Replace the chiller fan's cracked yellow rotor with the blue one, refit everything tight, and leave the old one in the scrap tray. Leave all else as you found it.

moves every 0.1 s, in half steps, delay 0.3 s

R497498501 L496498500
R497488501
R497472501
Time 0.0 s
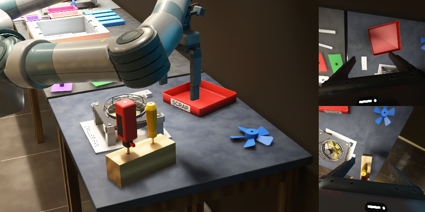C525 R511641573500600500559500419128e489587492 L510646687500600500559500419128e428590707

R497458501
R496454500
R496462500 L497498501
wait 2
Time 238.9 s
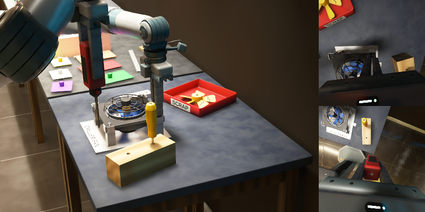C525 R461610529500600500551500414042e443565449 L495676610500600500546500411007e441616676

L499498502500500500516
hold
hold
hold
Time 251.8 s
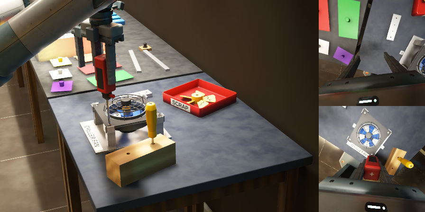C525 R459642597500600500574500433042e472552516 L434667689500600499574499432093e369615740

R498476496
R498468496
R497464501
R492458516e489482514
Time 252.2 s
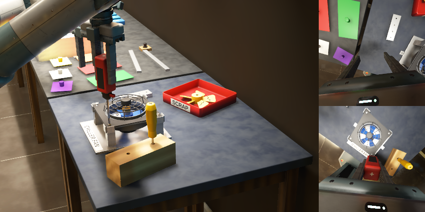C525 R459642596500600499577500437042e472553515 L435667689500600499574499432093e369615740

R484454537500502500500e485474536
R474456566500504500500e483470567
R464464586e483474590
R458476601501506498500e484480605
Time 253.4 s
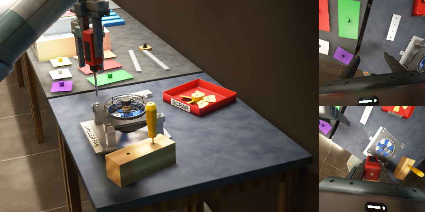C525 R446633629500600499574500433042e464545547 L435667689500600499574499432093e369615740

R498524496
R498512496
hold
hold
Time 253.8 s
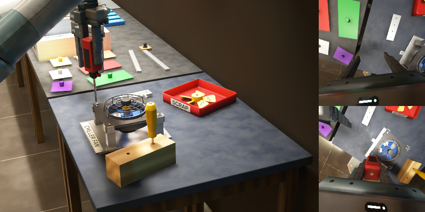C525 R445640633500600500574500432042e465548554 L435667689500600499574499432093e369615740

hold
R499508497
R499514497
R498516499
hold
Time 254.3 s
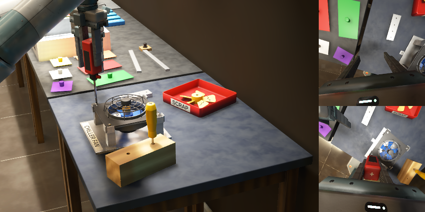C525 R445641633500600500574500432042e465549554 L435667689500600499574499432093e369615740

hold
R499516497
hold
hold
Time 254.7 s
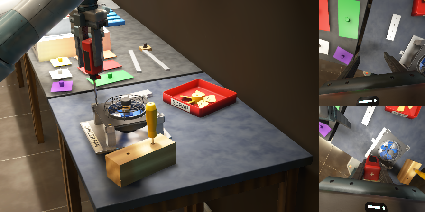C525 R445641633501600500574499432042e465549555 L434667688500600499574499432093e369615740

hold
hold
hold
hold
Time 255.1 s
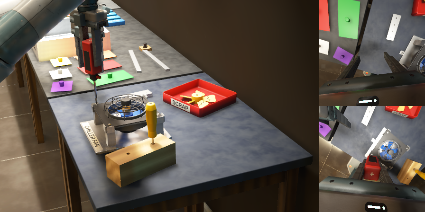C525 R445642633500600500574500432042e465549554 L434667688500600499574499432093e369615740

hold
hold
R498514496
R498514496
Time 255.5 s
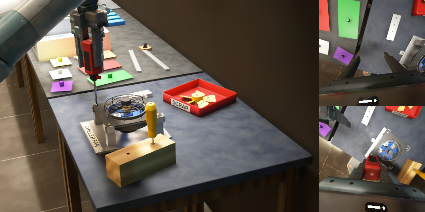C525 R445642633500600499574499432042e465549555 L434667689500600499574499432093e369615740

hold
R499514497
hold
hold
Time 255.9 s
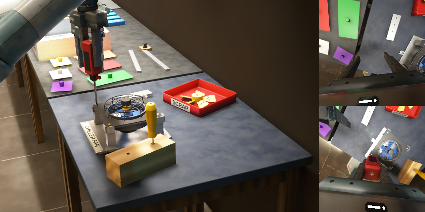C525 R445642633500600500574499432042e465549554 L434667689500600499574499432093e369615740

hold
hold
hold
hold
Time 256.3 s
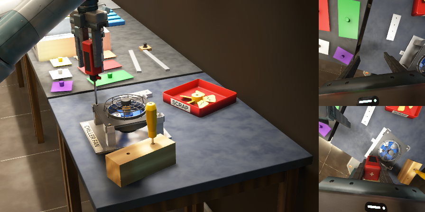C525 R445642633500600500574500432042e465550555 L434667689500600499574499432093e369615740

R498514496
hold
hold
hold
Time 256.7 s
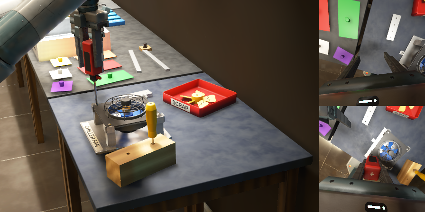C525 R445642633500600499575500434042e466550555 L434667689500600499574499432093e369615740

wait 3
R499504497500498500500
R499496497500492500500e502502501
R499486497500490500500e499498497
R498476496502492501500e498494496
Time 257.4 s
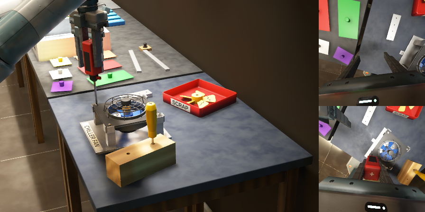C525 R445642633500600500575499434042e466550554 L434667689500600499574499432093e369615740

R498468496
R501464498500498500500
R516458505500500500500
R538452514500502500500
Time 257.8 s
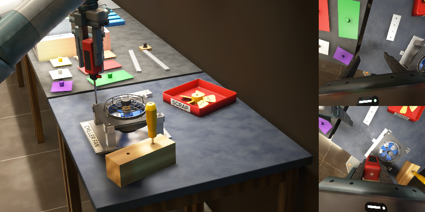C525 R445640633500600500578500437042e465549554 L435667689500600499574499432093e369615740

R565456523500504500500e504510505
R587466529500504500500e508518514
R599478534500506500500e512528523
R604488537e515534530
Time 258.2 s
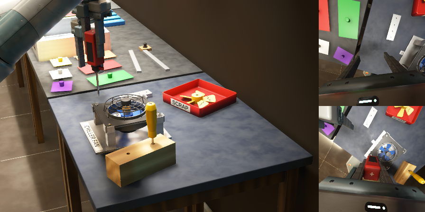C525 R449634635500600500578500437042e465548553 L435667689500600499574499432093e369615740

R606500538501506498500e516542535
R605510535e516546540
R589526530501506498500e514548539
R570536524
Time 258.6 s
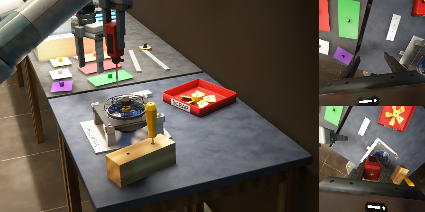C525 R465630641499600499576500435042e467552556 L435667689500600499574499432093e369615740

R541544513
R519544504
R503534499
R498524496
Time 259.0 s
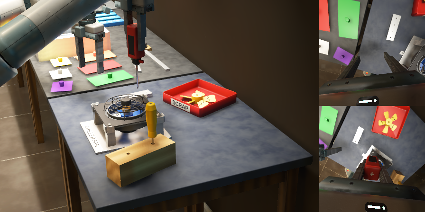C525 R480635646499600499574500433042e469559561 L435667689500600499574499432093e369615740

hold
hold
hold
R498508499
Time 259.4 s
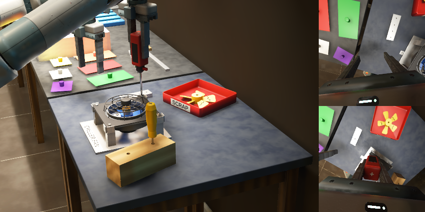C525 R481641647500600500574500433042e471563563 L435667689500600499574499432093e369615740

R498516499
hold
hold
hold
R499518497
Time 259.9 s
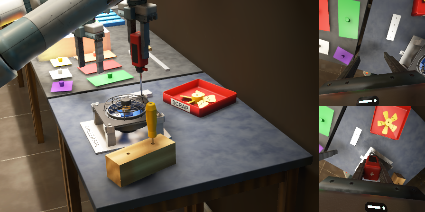C525 R481641647500600500574500432042e471563563 L434667688500600499574499432093e369615740

hold
hold
hold
hold
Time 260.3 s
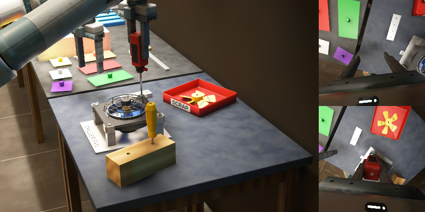C525 R481641647500600500574500432042e471564563 L434667689500600499574499432093e369615740

hold
hold
hold
hold
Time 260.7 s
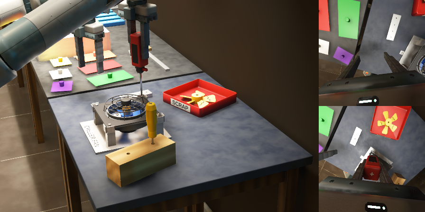C525 R481642647500600500574500433042e471564563 L434667689500600499574499432093e369615740

hold
hold
hold
hold
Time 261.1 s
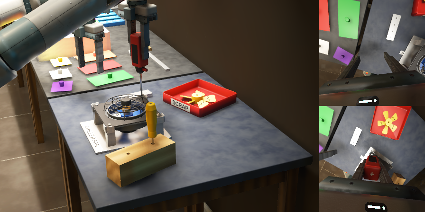C525 R481642647500600500574500433042e471564563 L434667689500600499574499432093e369615740

hold
hold
R498514496
hold
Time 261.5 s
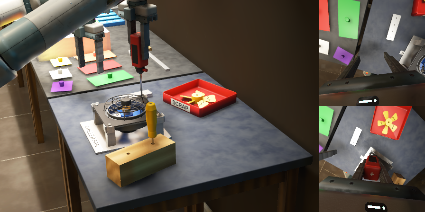C525 R481642647500600500574500433042e471564563 L434667689500600499574499432093e369615740

hold
R498514499
hold
hold
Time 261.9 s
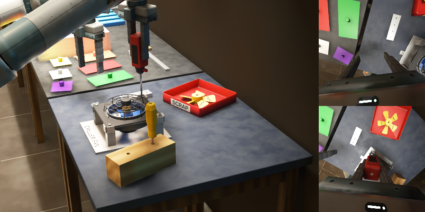C525 R481642647500600500574500433042e471564563 L434667689500600499574499432093e369615740

hold
hold
R499516497
hold
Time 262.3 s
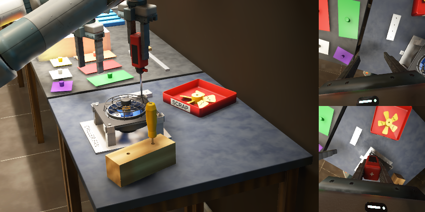C525 R481642647500600500575500434042e471564563 L434667688500600499574499432093e369615740

hold
R498506496502498501500
R498496496502492501500
R498486496500490500500
R499476497
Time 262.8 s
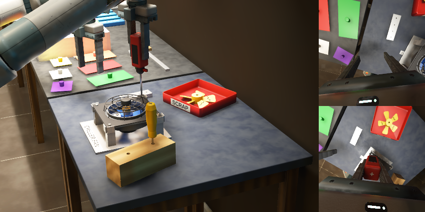C525 R481642647500600500575500434042e471564563 L434667689500600499574499432093e369615740

R497468498500496500500
R499464495
R503458479e497482486
R514452457500502500500e501476468
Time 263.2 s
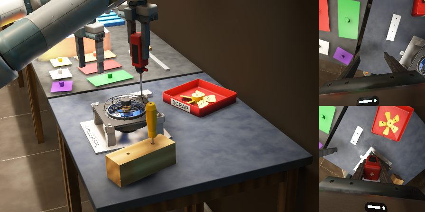C525 R482641647500600499578500437042e471564562 L435668689500600499574499432093e369615740

R524454430500504500500e508474440
R533464407500506500500e515480420
R537476396e520488409
R540488391500506500500e520494405
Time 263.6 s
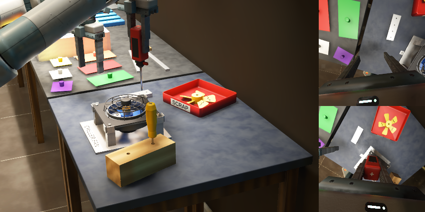C525 R482635644500600500578500437042e470561560 L435667689500600499574499432093e369615740

R540498391e520502405
R536508393500506500500e518506408
R530522408e517516422
R524536426500504500500e516520439
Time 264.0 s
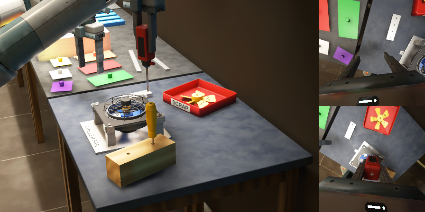C525 R488631629500600500576500435042e473557544 L435667688500600499574499432093e369615740

R514544454
R506544478
R500534493
R499522497
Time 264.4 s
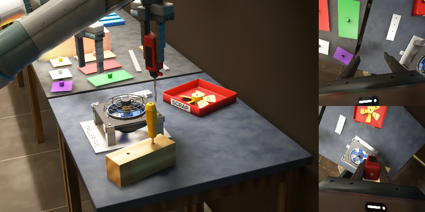C525 R494634613500600500574500433042e476559530 L435667688500600499574499432093e369615740

R497510498
hold
hold
R499502497
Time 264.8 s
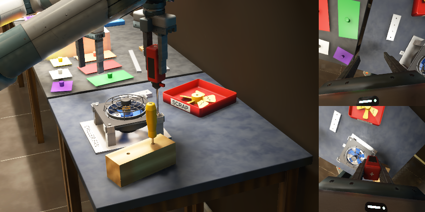C525 R495641610500600500574500433042e478562527 L435667689500600499574499432093e369615740

hold
hold
R499510497
R499516497
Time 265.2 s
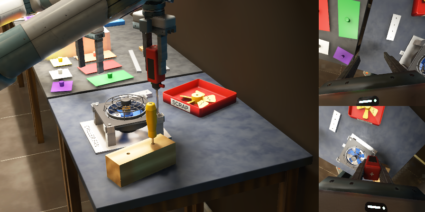C525 R495641610500600500574500433042e478562527 L435667689500600499574499432093e369615740

R499518497
hold
hold
hold
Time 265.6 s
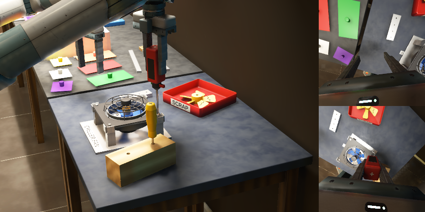C525 R495641610500600500574500433042e478562527 L434667689500600499574499432093e369615740

R499518497
hold
R499518497
hold
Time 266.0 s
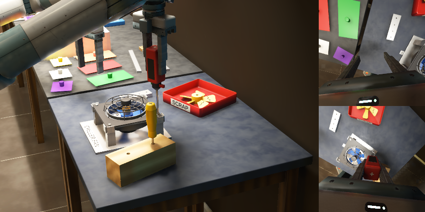C525 R495641610500600500574500433042e478562528 L434667689500600499574499432093e369615740

hold
hold
hold
hold
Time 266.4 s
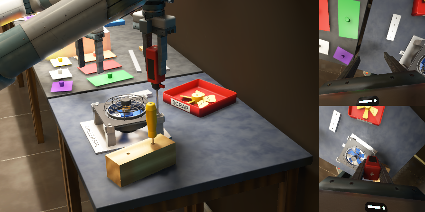C525 R495641610500600500574500433042e478562528 L434667689500600499574499432093e369615740

hold
R499516497
R499516497
hold
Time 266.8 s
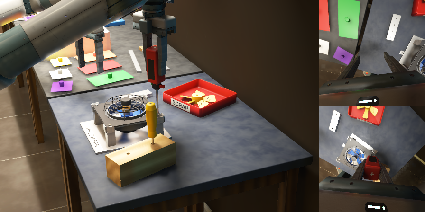C525 R495642610500600500574500433042e478562528 L434667689500600499574499432093e369615740

R499516497
hold
hold
hold
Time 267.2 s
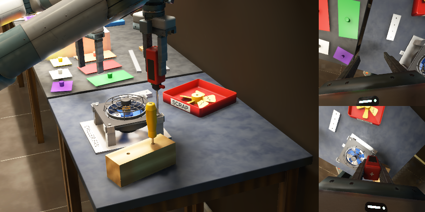C525 R495642610500600500574500433042e478562528 L434667689500600499574499432093e369615740

hold
R499514497
hold
hold
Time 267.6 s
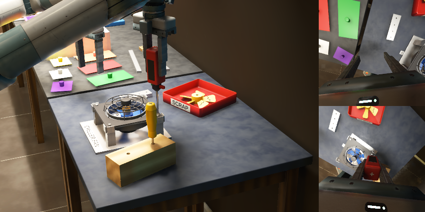C525 R495642610500600500574500433042e478563528 L434667689500600499574499432093e369615740

hold
hold
hold
R499514497502506501500
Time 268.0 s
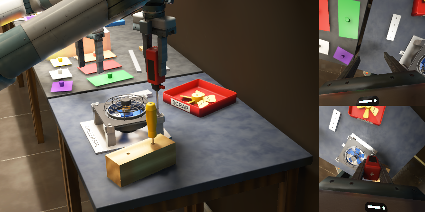C525 R495642610500600500575499434042e478563528 L434667689500600499574499432093e369615740

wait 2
R499506497502498501500
R499496497502492501500
R499486497502490501500
R498476496
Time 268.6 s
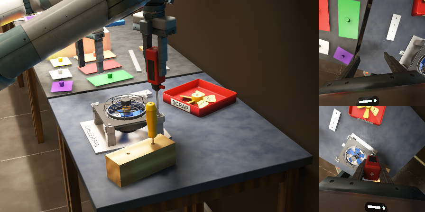C525 R495642610500600500575499434042e478563528 L434667689500600499574499432093e369615740

R497468498500496500500e493486503
R495462492e490482501
R489454472500502500500e488476481
R481446446500508500500
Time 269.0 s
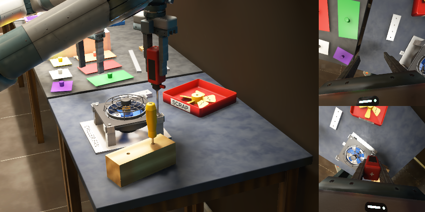C525 R495641610499600500578500437042e478563527 L435668689500600499574499432093e369615740

R469444411500512500500
R458452384500514500500
R451464368500514500500e471480375
R448476361500516500500e465488369
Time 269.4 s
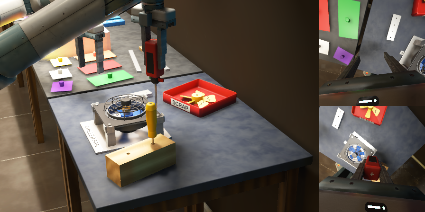C525 R494634607500600500577500436042e476559524 L435667689500600499574499432093e369615740

R448490361499516502500e462498370
R448502361499516502500e460512369
R450516362499516502500e461526371
R452532371499514502500e462536377
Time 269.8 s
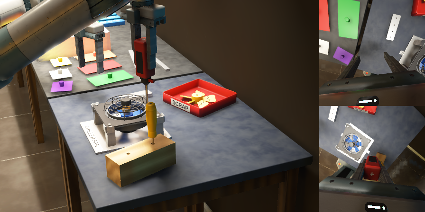C525 R487628587501600500572500430042e471554503 L435667688500600499574499432093e369615740

R461550395499514502500
R470562426499510502500
R483558459
R491546483
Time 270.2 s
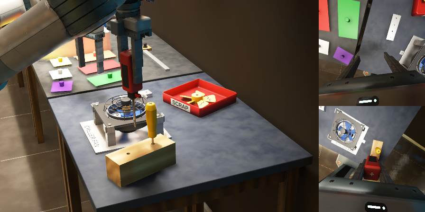C525 R479630564500600500565500424042e464558480 L435667688500600499574499432093e369615740

R496524495498502499500
hold
hold
hold
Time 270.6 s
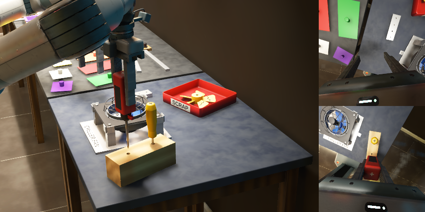C525 R475640555500600500562500421042e463564471 L435667688500600499574499432093e369615740

hold
hold
R498500499
R497504501
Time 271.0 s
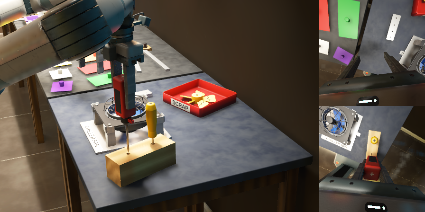C525 R475642554500600500561500421042e463565471 L435667688500600499574499432093e369615740

R497510501
R498512499
R498512499e503502502
Re502500504
R498502499
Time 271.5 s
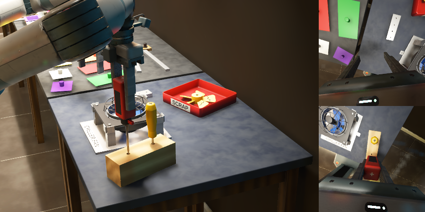C525 R475643555500600500561500421042e463565471 L435667688500600499574499432093e369615740

hold
hold
hold
R498512499
R498530499
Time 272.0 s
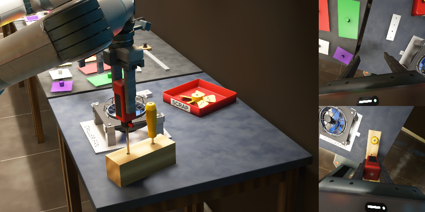C525 R475645555500600500561500421042e464566471 L435667688500600499574499432093e369615740

R497548498
R498554499e516522508
R497552498e515520507
R498544499e513516506
R498532499e511514504
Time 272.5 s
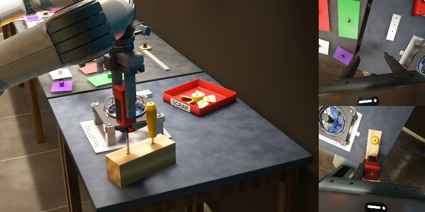C525 R475649555500600500561500421042e465568472 L435667688500600499574499432093e369615740

R498522499e509510505
Re505506503
hold
hold
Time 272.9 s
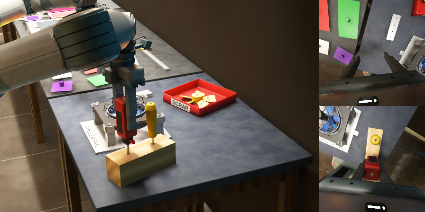C525 R475658555500600500561500421042e467571472 L435667688500600499574499432093e369615740

R498498499500500500534
hold
hold
hold
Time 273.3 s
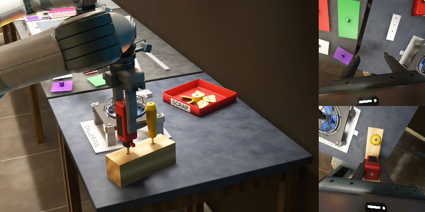C525 R475659555500600500561500421042e468572472 L435667688500600499574499432093e369615740

hold
hold
R497476498
R497452498
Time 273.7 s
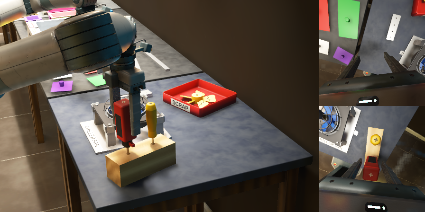C525 R475659555500600500561500421076e468572472 L435667688500600499574499432093e369615740

R498420499e480466495
R498402499e476456497
R500390500e473452498
R498390499e476456502
